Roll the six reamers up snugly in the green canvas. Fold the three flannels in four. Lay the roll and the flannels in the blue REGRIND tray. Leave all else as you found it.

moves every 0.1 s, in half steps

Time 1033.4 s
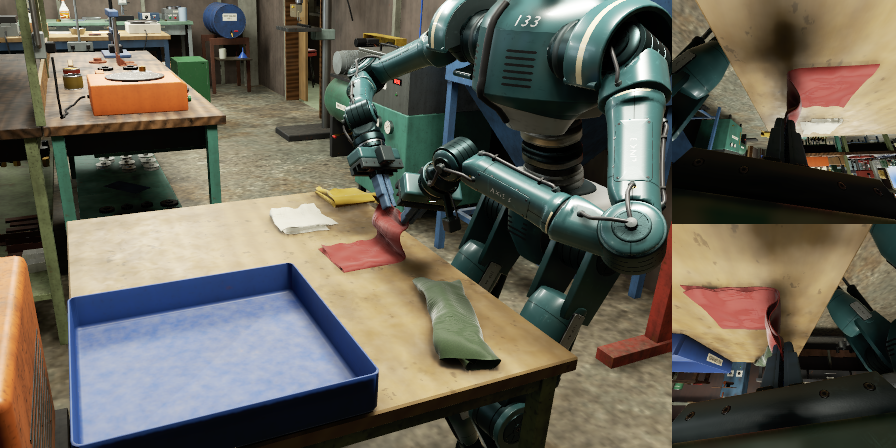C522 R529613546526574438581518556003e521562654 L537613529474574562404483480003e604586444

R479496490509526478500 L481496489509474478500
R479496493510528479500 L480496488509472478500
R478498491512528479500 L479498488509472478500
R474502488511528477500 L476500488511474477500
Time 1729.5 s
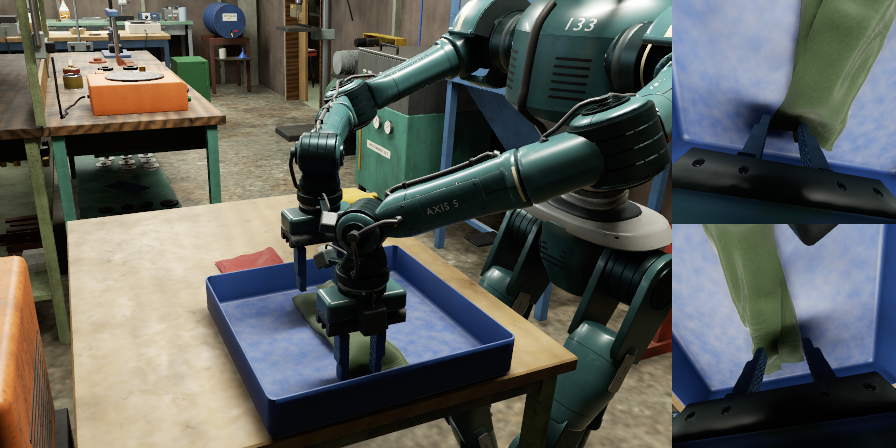C522 R494618469500600500408500461050e508559542 L511631424500600500592500539038e575543407

L500508500
hold
L500502500
hold
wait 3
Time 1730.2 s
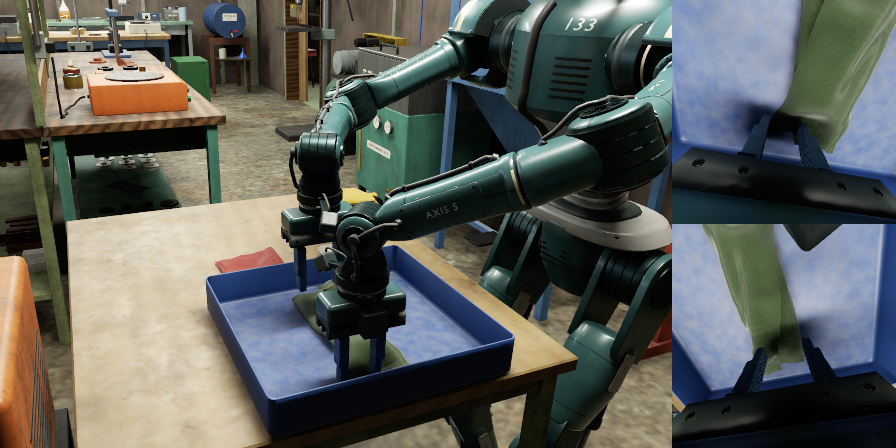C522 R494618469500600500408500461050e508559542 L511631424500600500592500539038e575543407

L500500500501500497500
L500500500504500494500
L500502500504500491500
L500502500504500491500
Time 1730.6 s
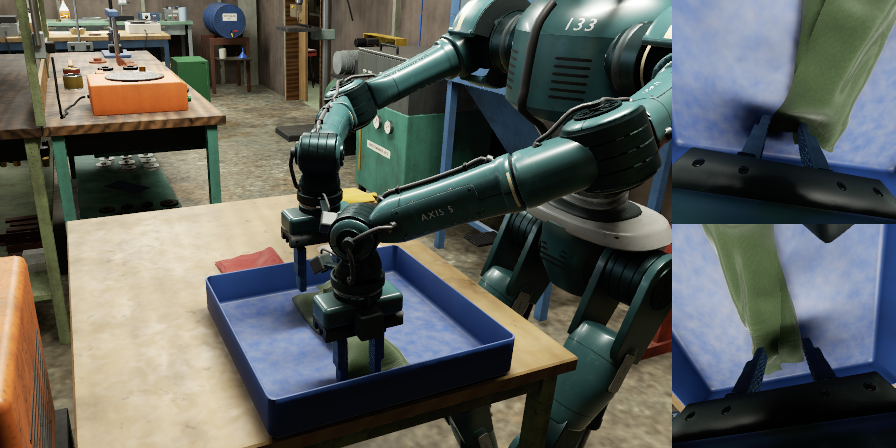C522 R494618469500600500408500461050e508559542 L511631424504600502592496539038e574544408

hold
hold
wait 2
L502502499
hold
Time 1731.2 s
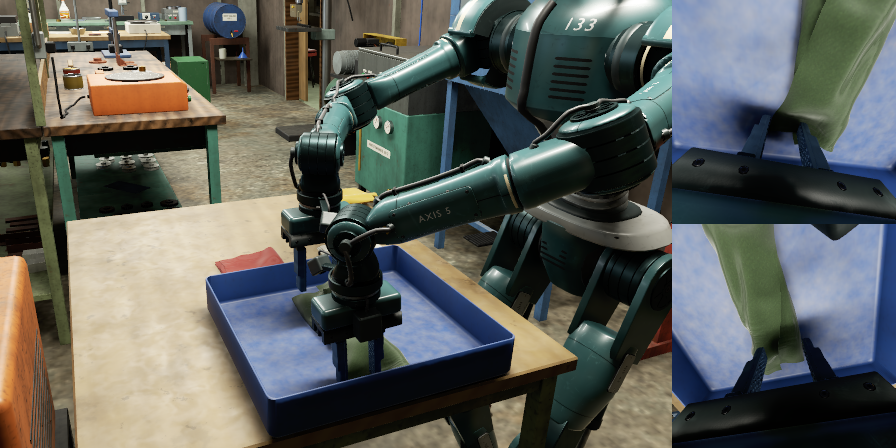C522 R494618469500600500408500461050e508559542 L511632424506600503592493539038e573545409

L500502500
L500504500
hold
L500502500
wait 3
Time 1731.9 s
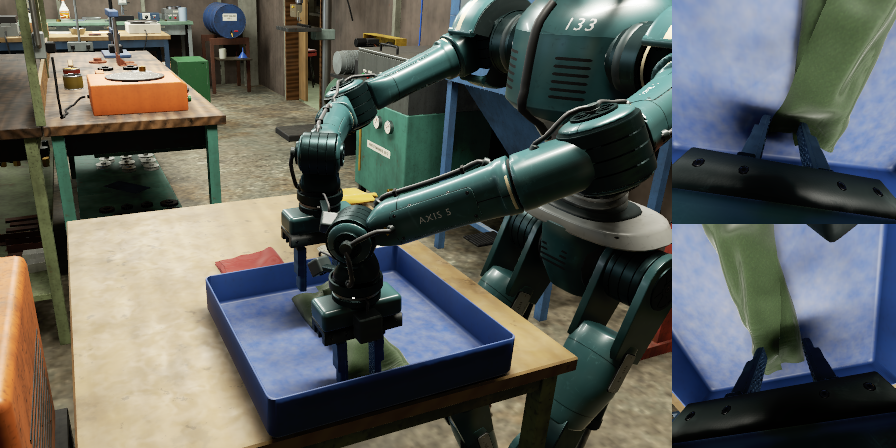C522 R494618469500600500408500461050e508559542 L511632424506600503592493539038e573545409

L500502500500500500497
hold
L500502500500500500497
hold
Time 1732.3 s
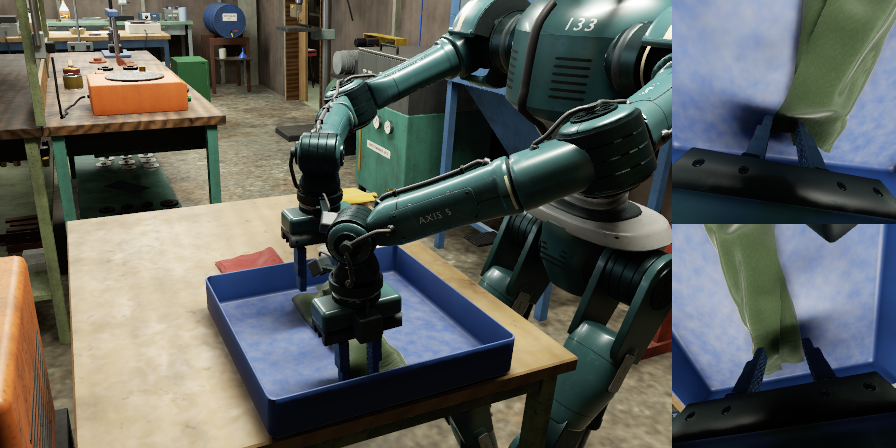C522 R494618469500600500408500461050e508559542 L511632424506600503592494539032e573545409

L500502500500500500497
hold
L500502500500500500497
hold
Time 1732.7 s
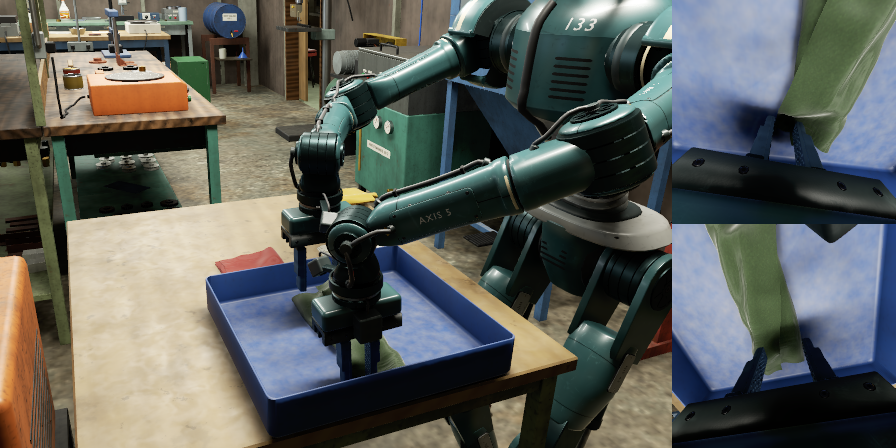C522 R494618469500600500408500461050e508559542 L511632424506600503592494539027e573545409

L500502500500500500497
hold
L500502500500500500497
hold
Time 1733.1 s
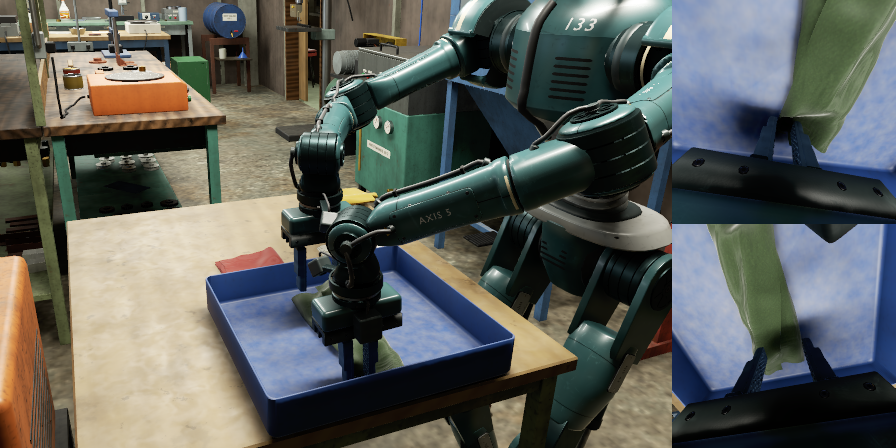C522 R494618469500600500408500461050e508559542 L511632424506600503592494539021e573545409

L500502500500500500497
hold
L500502500500500500497
hold
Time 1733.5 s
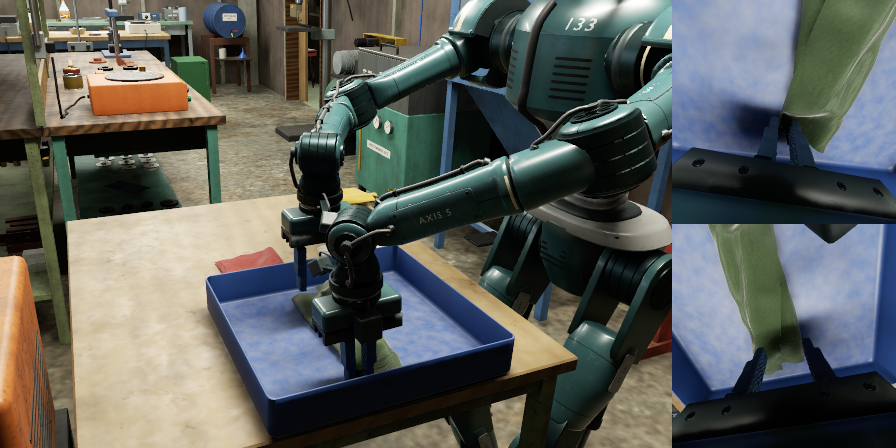C522 R494618469500600500408500461050e508559542 L511632424506600503592494539015e573545409

L500502500500500500497
hold
L499502498500500500497
hold
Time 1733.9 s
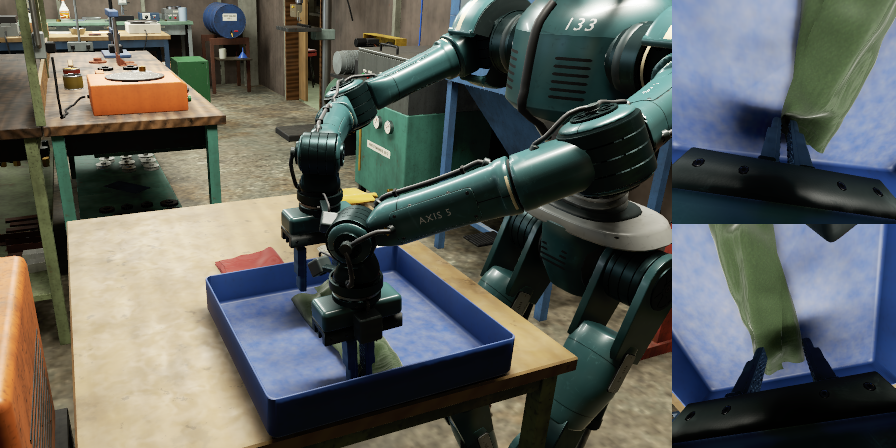C522 R494618469500600500408500461050e508559542 L511632424506600503592493539010e573545409

L500502500500500500497
hold
L500502500500500500497
hold
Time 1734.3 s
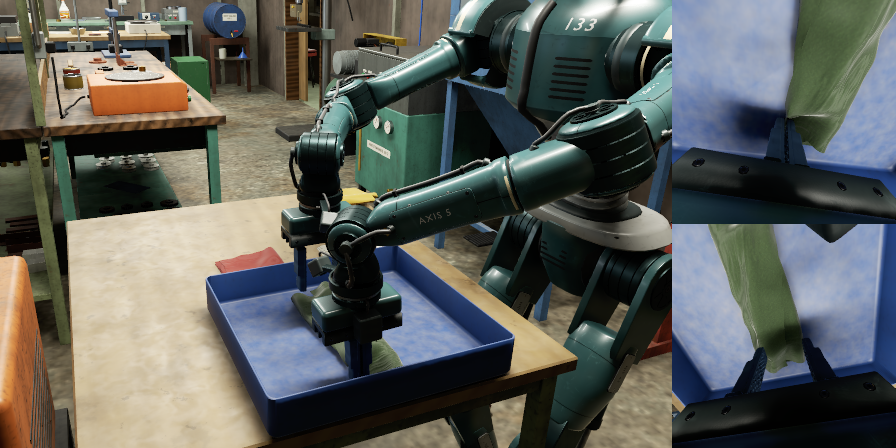C522 R494618469500600500408500461050e508559542 L511632424506600503592493539002e573545409

hold
hold
hold
L500502500500500500507
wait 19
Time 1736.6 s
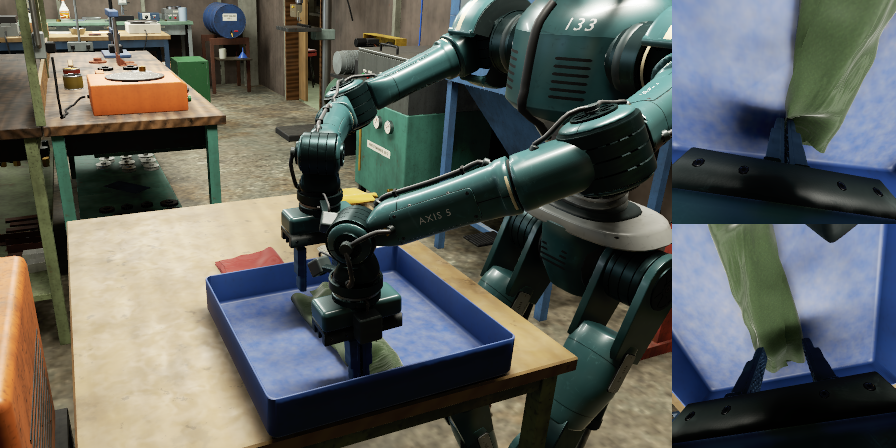C522 R494618469500600500408500461050e508559542 L511632424506600503592493539002e573545409

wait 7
L500500500
L500498500498500501500
L500492500497500504500
L502486499498500505500
L502482499498500505500
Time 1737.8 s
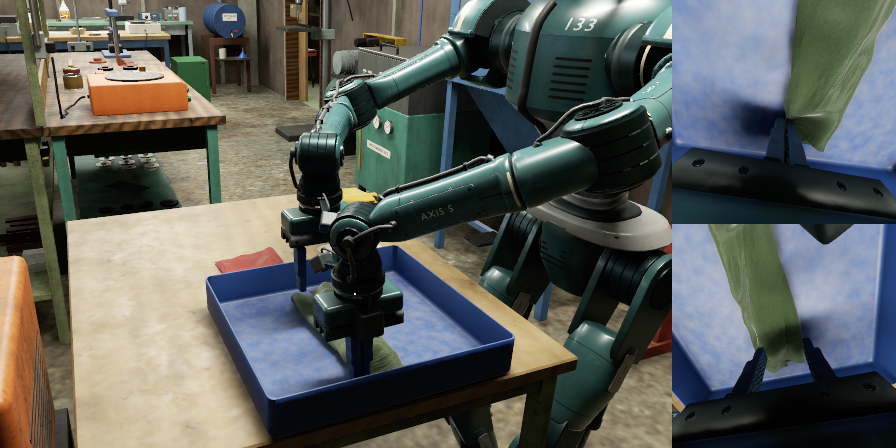C522 R494618469500600500408500461050e508559542 L511631424504600502592496539002e574544408

L503482501496500506500
L504480503
L505480502497500504500
L506480504
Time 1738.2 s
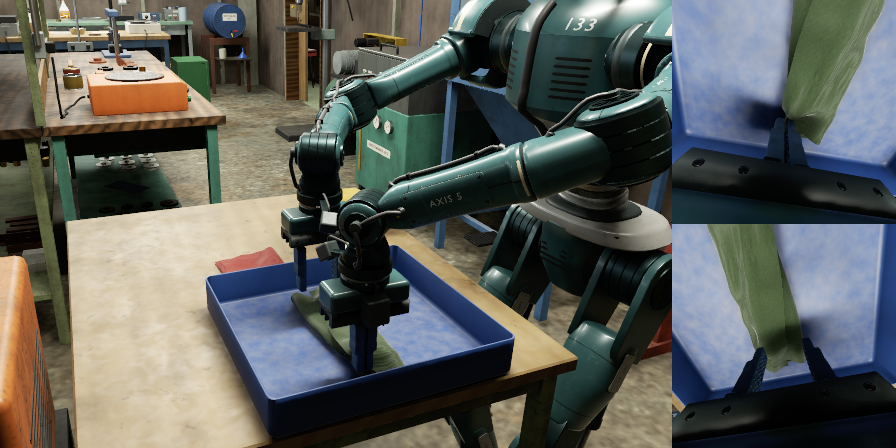C522 R494618469500600500408500461050e508559542 L512627425501600500592500539002e576541405

L511480504
L512480505
L513480507
L513480507
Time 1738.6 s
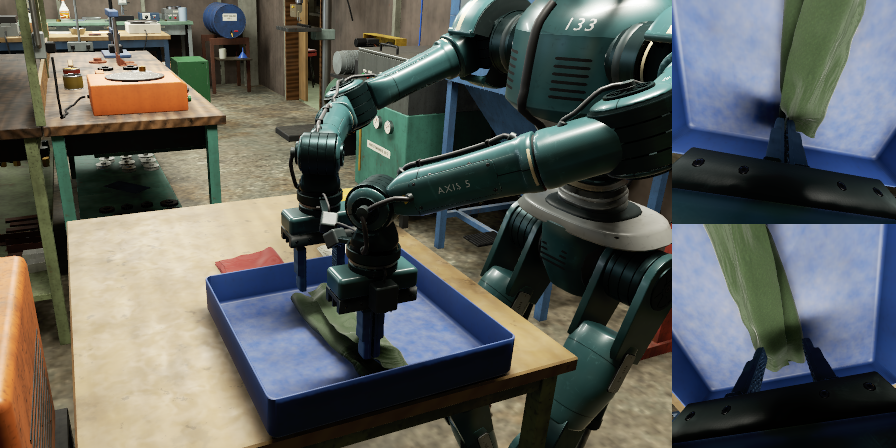C522 R494618469500600500408500461050e508559542 L514622426500600499592500539002e578538403

L514482506
L518484509
L518484509
L518484509e511482490
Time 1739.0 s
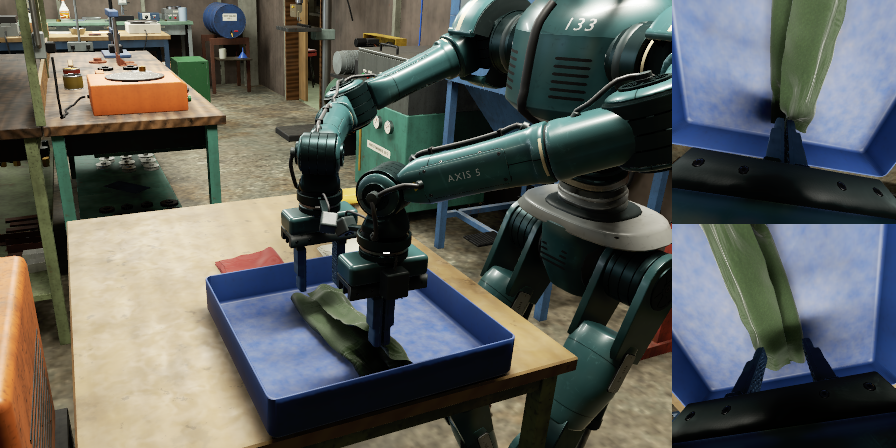C522 R494618469500600500408500461050e508559542 L518619428500600499592500539002e581536401

L518486509
L518488509
L515490508
L509494504
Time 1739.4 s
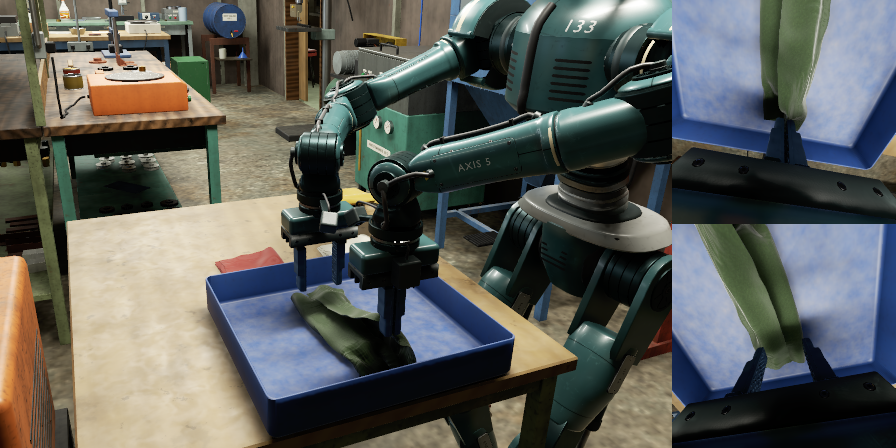C522 R494618469500600500408500461050e508560542 L521616429500600500592500539002e583533399

L505496502
hold
hold
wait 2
L501500502
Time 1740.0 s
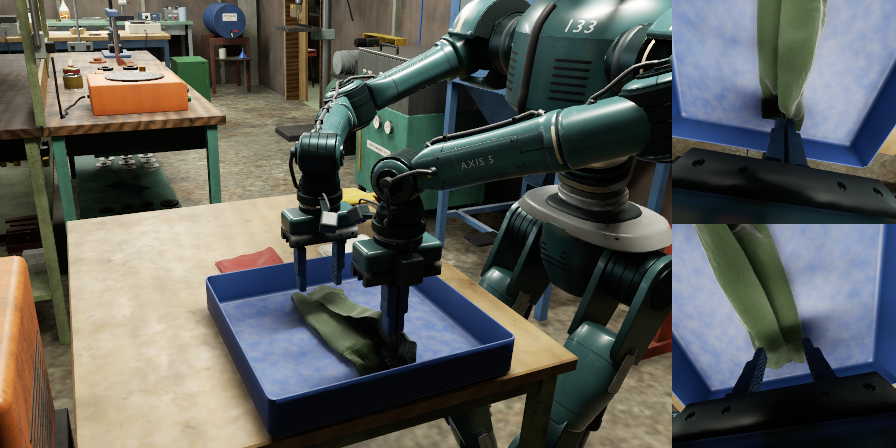C522 R494618469500600500408500461050e508560542 L522615430500600500592500539002e583533399

L504498503
L509496504
L513492507
L516490510
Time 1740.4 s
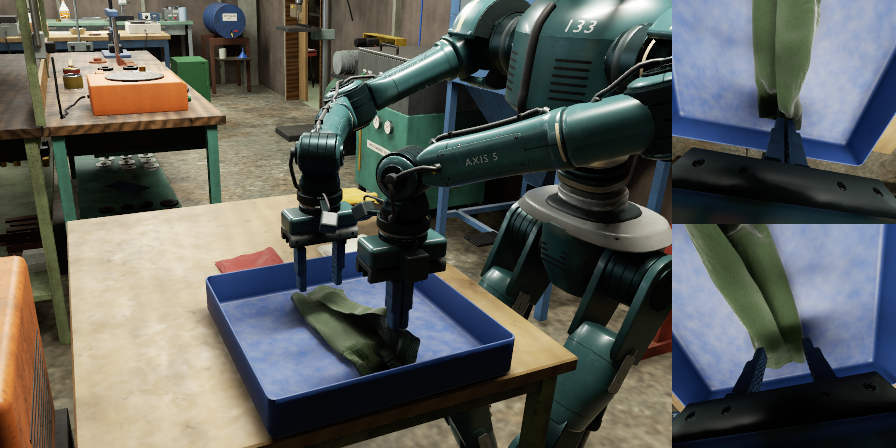C522 R494618469500600500408500461050e508560542 L524614431500600500592500539002e584532398

L520490512
L521492512501502502500
L521492510
L519496511
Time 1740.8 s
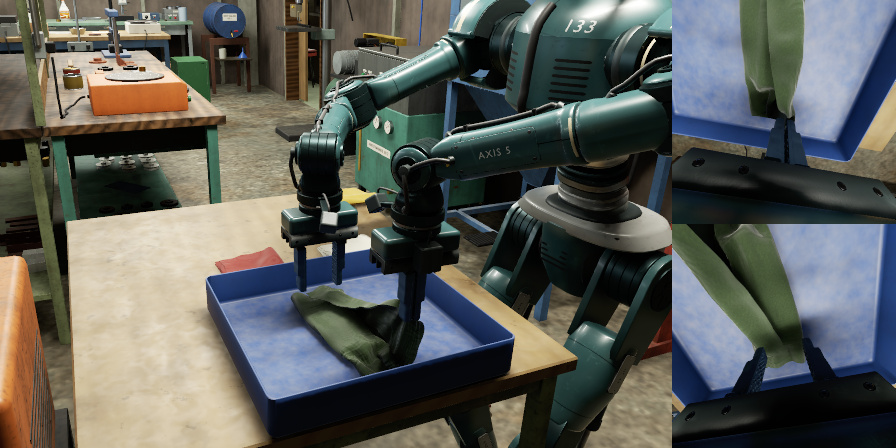C522 R494618469500600500408500461050e508560542 L528613433499600500592501538002e587531396

L520498512
L521500514
L520500512
L520502512
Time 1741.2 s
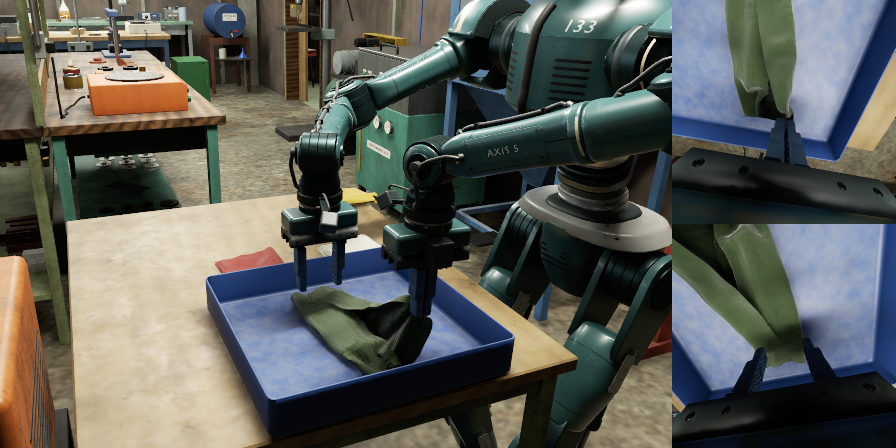C522 R494618469500600500408500461050e508560542 L533612437499600500592501539002e588531395

L517502512e502494499
L511502508
L504500504
hold
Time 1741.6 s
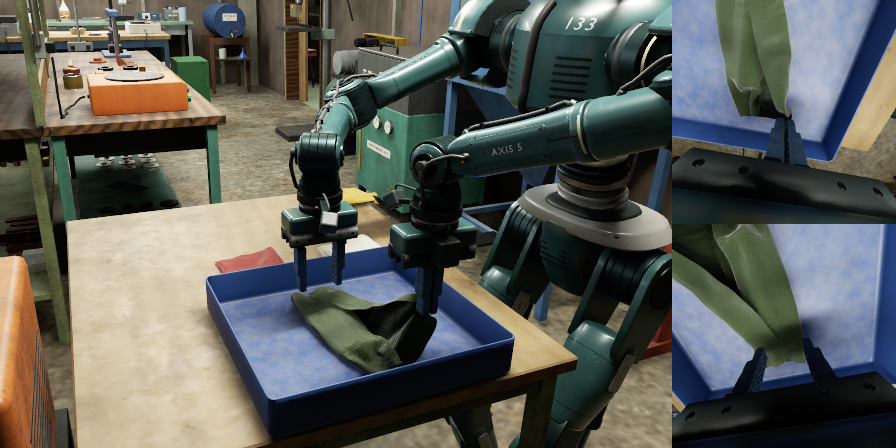C522 R494618469500600500408500461050e508559542 L535613438500600500592500538002e589530395

hold
L500500500
hold
R500500500500500500492
R499502503
R498504505
R497506508
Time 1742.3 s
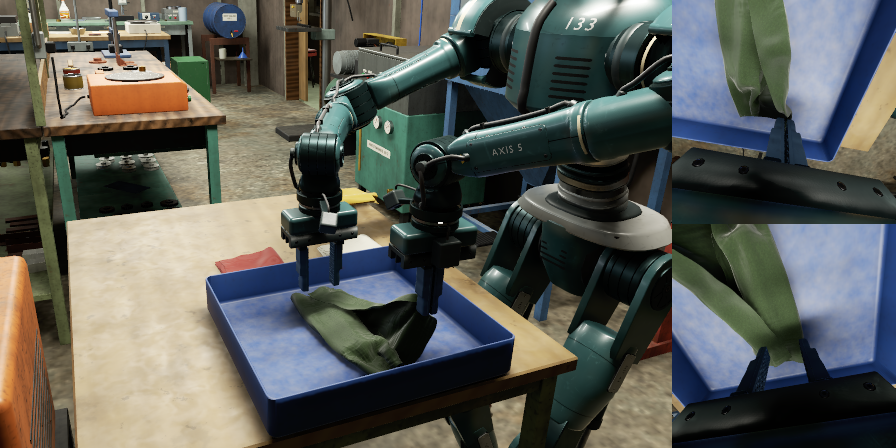C522 R494618469500600500408500461042e508560542 L535613438500600500592500538002e589530395

R498506510
R498508510
R498508510
R498506510
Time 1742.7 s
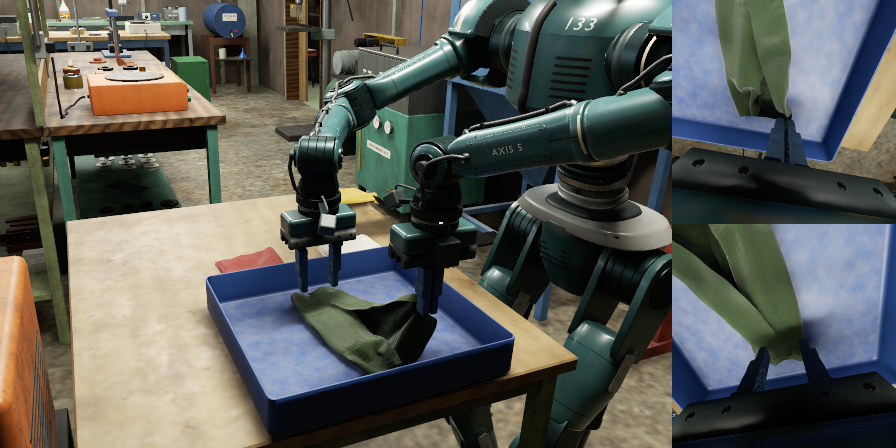C522 R494620471500600500408500461042e507560544 L535613438500600500592500538002e589530395

R498506510
R497506508
R499508507
R500508509
